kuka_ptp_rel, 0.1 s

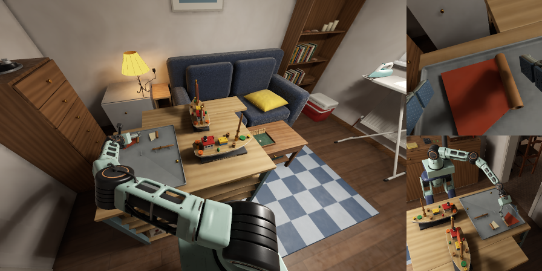R joints -60 88 -57 51 23 17 51, 771 415 873, 82 1 -57, 1 -100 0, 131. Torso joints 394. Base. Head -16 45. Camera -2 113 1533, 68 -19 -71, -27 -96 0

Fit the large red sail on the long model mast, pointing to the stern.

PTP_REL {A1 0.18, A2 0.99, A3 -0.40, A4 -0.82, A5 0.09, A6 0.07, A7 0.77}
